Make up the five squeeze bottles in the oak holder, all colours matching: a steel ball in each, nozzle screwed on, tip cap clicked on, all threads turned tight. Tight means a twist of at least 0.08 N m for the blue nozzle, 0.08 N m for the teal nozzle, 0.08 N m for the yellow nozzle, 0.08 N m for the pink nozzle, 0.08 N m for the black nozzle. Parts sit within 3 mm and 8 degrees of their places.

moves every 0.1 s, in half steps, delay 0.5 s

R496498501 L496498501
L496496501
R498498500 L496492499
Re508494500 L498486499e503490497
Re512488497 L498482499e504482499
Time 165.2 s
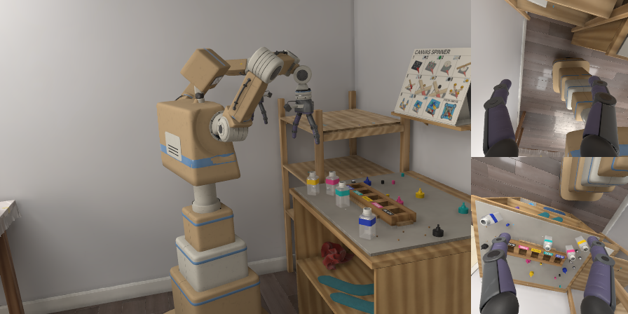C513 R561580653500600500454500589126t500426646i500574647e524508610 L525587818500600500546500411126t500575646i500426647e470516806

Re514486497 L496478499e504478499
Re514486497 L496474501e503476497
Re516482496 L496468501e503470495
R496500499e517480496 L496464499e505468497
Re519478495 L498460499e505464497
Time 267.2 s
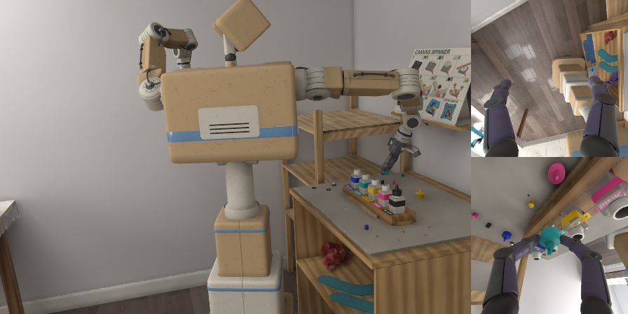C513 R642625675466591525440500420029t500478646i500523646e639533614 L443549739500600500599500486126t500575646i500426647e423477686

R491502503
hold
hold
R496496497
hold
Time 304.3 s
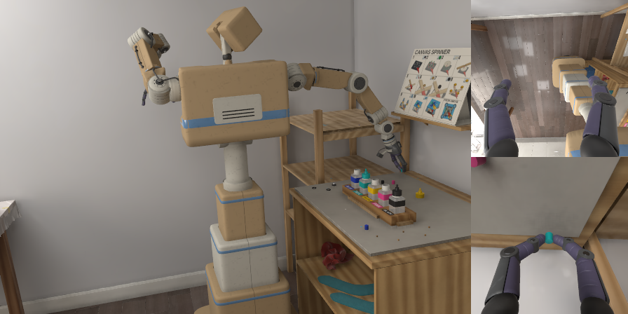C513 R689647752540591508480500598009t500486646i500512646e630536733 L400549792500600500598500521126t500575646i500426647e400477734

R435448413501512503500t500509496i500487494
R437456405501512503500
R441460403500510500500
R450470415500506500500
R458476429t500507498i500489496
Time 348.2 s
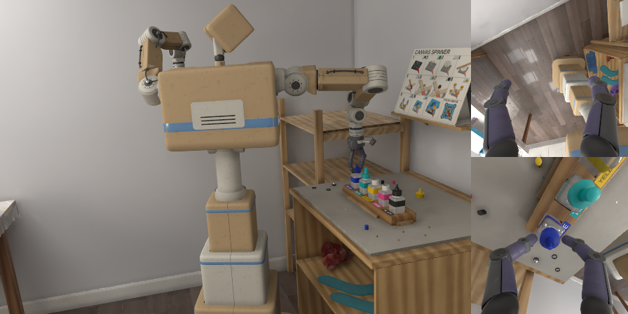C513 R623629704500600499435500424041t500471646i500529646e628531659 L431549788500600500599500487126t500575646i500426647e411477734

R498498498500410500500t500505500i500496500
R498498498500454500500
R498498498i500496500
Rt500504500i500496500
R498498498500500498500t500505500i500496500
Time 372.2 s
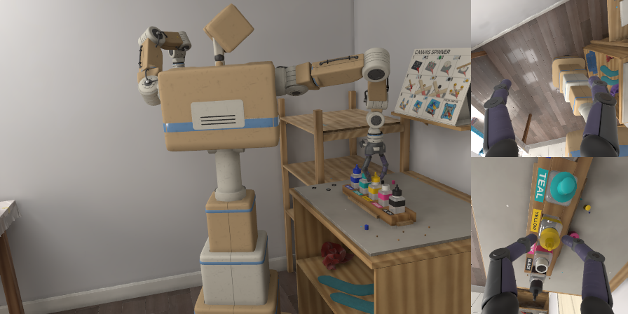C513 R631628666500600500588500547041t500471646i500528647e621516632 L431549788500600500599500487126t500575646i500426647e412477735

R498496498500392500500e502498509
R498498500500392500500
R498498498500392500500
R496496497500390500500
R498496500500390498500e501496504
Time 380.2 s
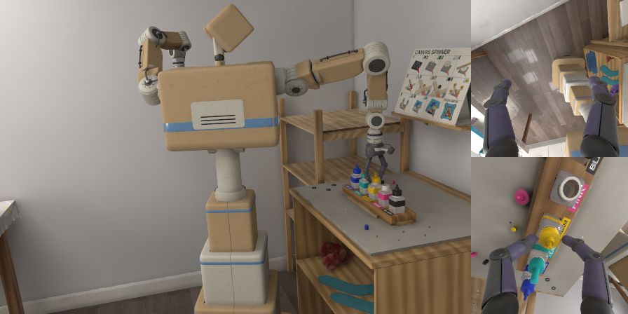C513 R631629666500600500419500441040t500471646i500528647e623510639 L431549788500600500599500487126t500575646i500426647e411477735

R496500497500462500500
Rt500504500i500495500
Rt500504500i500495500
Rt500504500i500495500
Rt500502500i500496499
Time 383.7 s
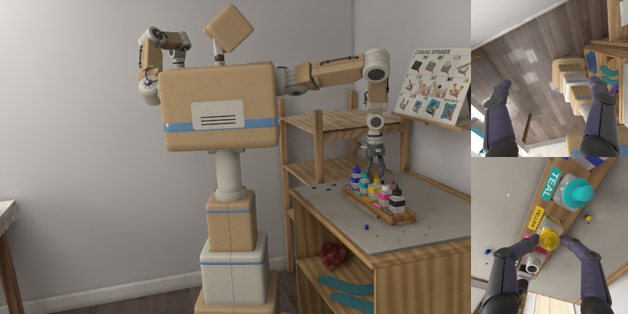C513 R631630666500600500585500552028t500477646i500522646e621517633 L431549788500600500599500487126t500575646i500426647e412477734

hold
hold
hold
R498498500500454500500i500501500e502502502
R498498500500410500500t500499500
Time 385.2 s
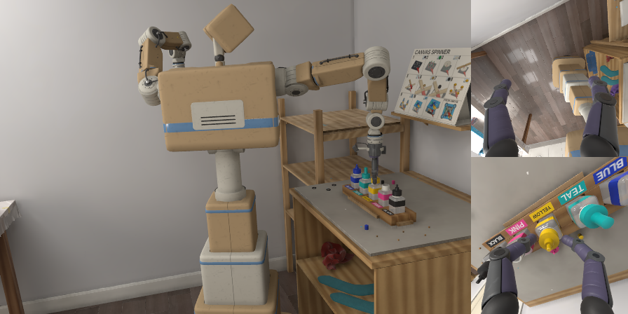C513 R631630666500600500526500597041t500471646i500528647e622515634 L431549788500600500599500487126t500575646i500426647e412477734

R496498497500390500500
R498496498500388498500
R498496500500390498500
R498496498500390500500e502500509
R498498498500388500500
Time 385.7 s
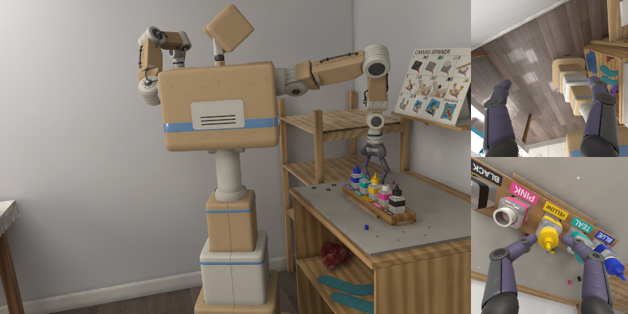C513 R631630666500600500432500573041t500471646i500528647e622513636 L431549788500600500599500487126t500575646i500426647e412477734

R498498498500390498500
R496498497500388498500
R498496500500390500500e501496504
R498496500500388500500
R498496498500390500500
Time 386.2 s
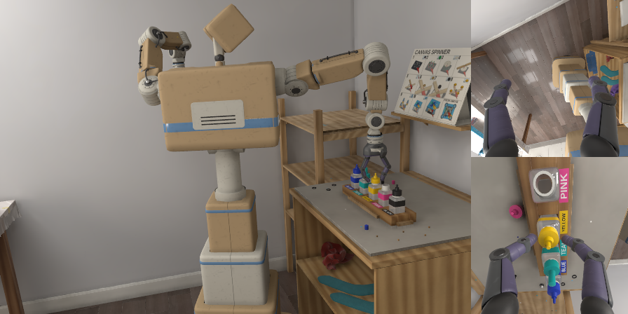C513 R631630666500600500402500481041t500471646i500528647e623511639 L431549788500600500599500487126t500575646i500426647e412477734

R496498497500388500500
R498498498500394500500t500505500i500495500
R498498498500434500500
Rt500505500i500495500
R498498500t500505500i500495500
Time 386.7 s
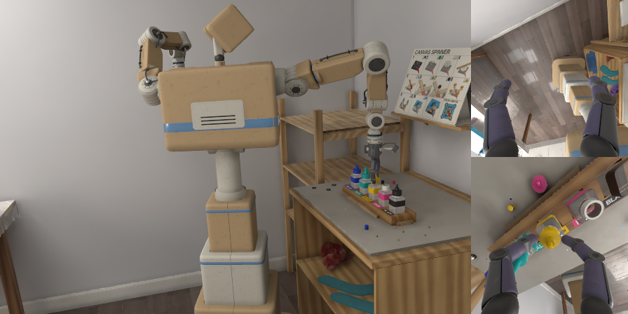C513 R631630666500600500464500407041t500471646i500528647e623510640 L431549788500600500599500487126t500575646i500426647e412477734

Rt500505500i500499500
R496498499t500504499i500492498
Rt500509497i500484495
R498498500500506498500t500513495i500476491
R498498498500542498500i500478492
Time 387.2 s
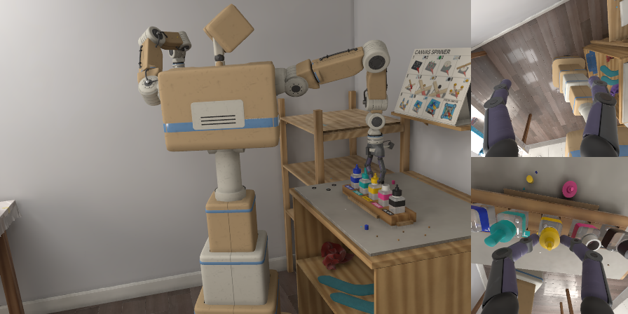C513 R631630666500600500533500406032t500475646i500524647e624509643 L431549788500600500599500487126t500575646i500426647e412477734

R498498498502582500500t500514495i500478492e498506487
R498498498502602500500
R498498498500606500500
R498498498500606500500
R498498500500608500500
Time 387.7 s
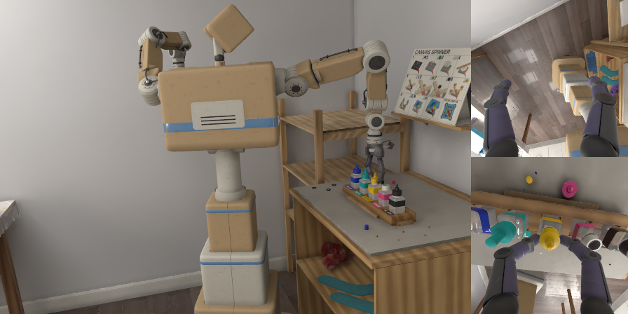C513 R631630666500600500528500404028t500478646i500522646e624509643 L431549788500600500599500487126t500575646i500426647e412477734

R496496499500606500500
R496498497500606500500e499510492
R498498498500606500500
R498498498500606500500
R496498497500606500500
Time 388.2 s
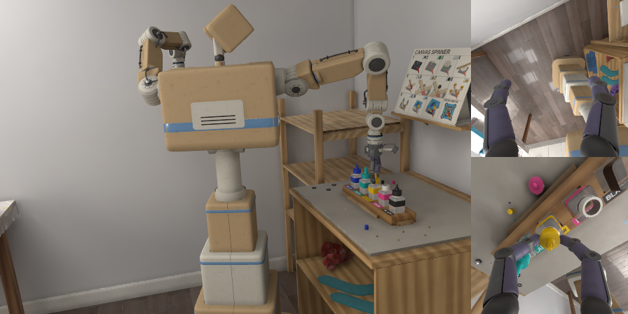C513 R631630666500600500440501420028t500478646i500522646e623510641 L431549788500600500599500487126t500575646i500426647e412477734

R496498499500606500500e499510492
R498498500502606500500
R498498498502604500500
R498498500500606500500
R496498499500606502500
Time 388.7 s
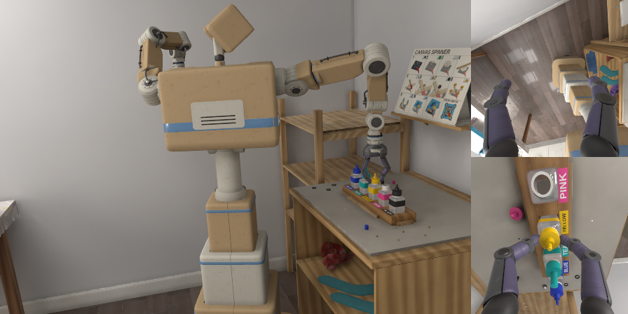C513 R631630666501600500400501504028t500478646i500522646e623512639 L431549788500600500599500487126t500575646i500426647e412477734

R498498500500606500500e499512492
R498498498500606500500
R498498498502606500500
R498498500502606500500
R498498500500606500500
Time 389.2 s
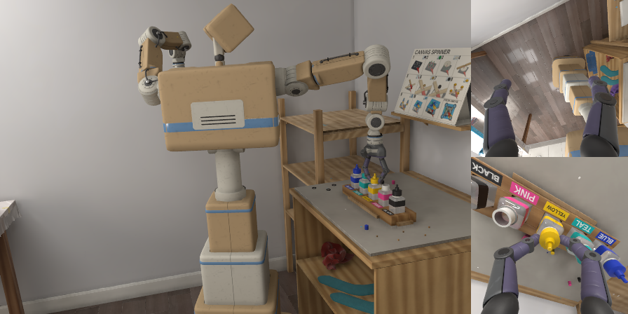C513 R631630666501600500447500585028t500478646i500522646e622513637 L431549788500600500599500487126t500575646i500426647e411477735

R498498500500606500500e498512489
R498498498500606500500
R498498498500602500500
R496498497500580500500
R496498499500552498500
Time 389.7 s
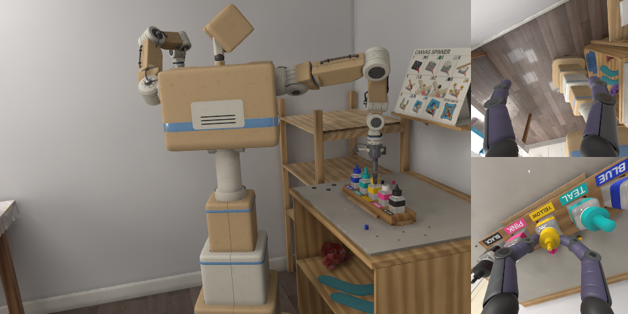C513 R631630666500600500540500592028t500478646i500522646e622515634 L431549788500600500599500487126t500575646i500426647e411477735

R498498500500528498500
hold
hold
R498498498502524500500
R498498498502544500500
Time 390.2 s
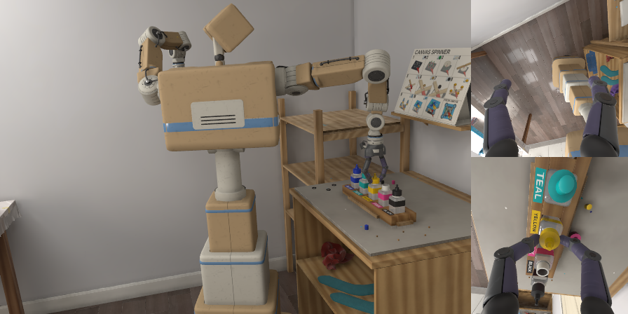C513 R631630666500600500595500531028t500478646i500522646e622517633 L431549788500600500599500487126t500575646i500426647e411477735

R498496498500536500500
R496496497
hold
hold
hold
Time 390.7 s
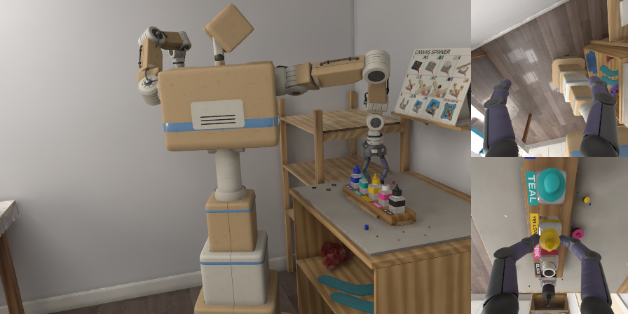C513 R631631666500600501599500513028t500478646i500522646e621518632 L431549788500600500599500487126t500575646i500426647e411477735

hold
hold
hold
hold
hold
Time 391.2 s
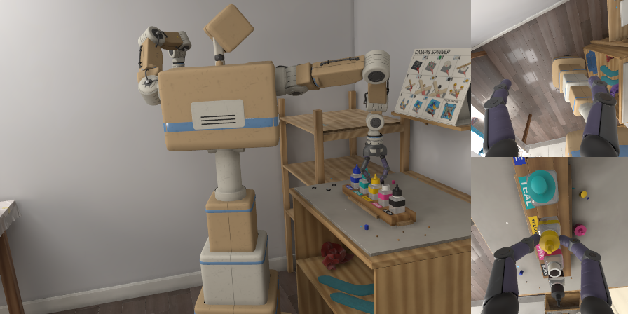C513 R631631666500600500600500503027t500478646i500522646e621518632 L431549788500600500599500487126t500575646i500426647e411477735

hold
hold
R498496498t500510497i500485495
R498494498t500503499i500495499
Rt500499500i500501500
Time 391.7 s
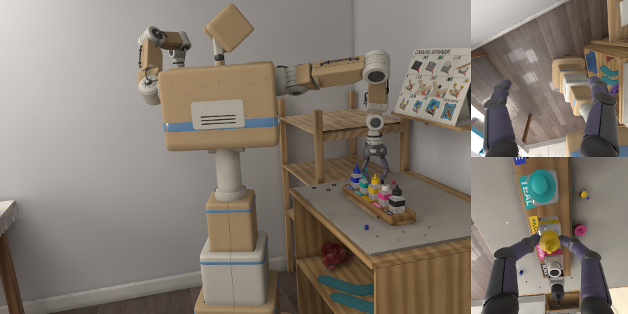C513 R631631666500600500600500503027t500478646i500522646e621518632 L431549788500600500599500487126t500575646i500426647e411477735

R498492498500500500500t500497500i500503500
R498476498500488500500t500495500i500506500
R500458500500472500500t500494500i500506500
R510442502500450500500t500496500i500504500
R521436508500430500500t500505500i500495500
R531460518500422500500t500505500i500495500e503492509
R537490529500420500500t500505500i500495500e515510527
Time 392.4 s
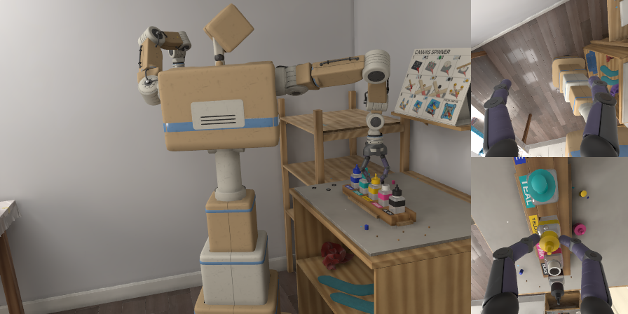C513 R631629666500600500600500505032t500475646i500524647e621517632 L431549788500600500599500487126t500575646i500426647e411477735

R538520535500416500500t500501500
R534536537500410500500t500505499i500493498
R528546534500408498500t500503500i500497500
R524548533500408498500t500505499i500492498
R523552531500408498500t500499500i500501500
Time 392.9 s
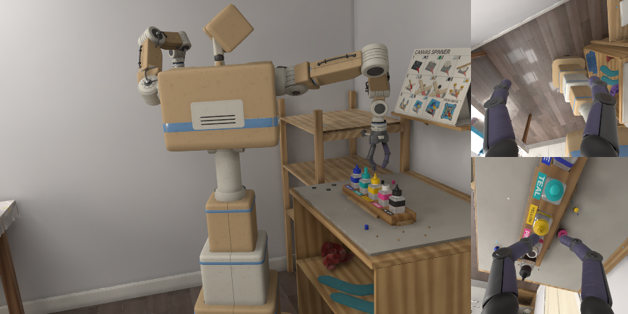C513 R637618669500600500583500556032t500476646i500524647e619512630 L431550788500600500599500487126t500575646i500426647e412477735

R521556530500408498500t500499501i500501501
R519564528500410498500t500499501
R518568524500416498500
R512556514500440498500
R503538507500466498500
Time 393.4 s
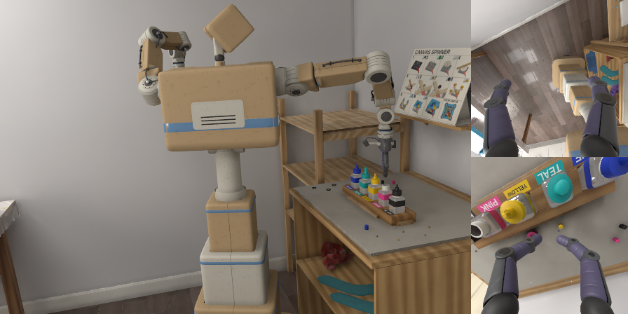C513 R645629679500600500516500599021t500480645i500518646e625519643 L431549788500600500599500487126t500575646i500426647e411477734

R498518500500486498500
hold
hold
hold
hold
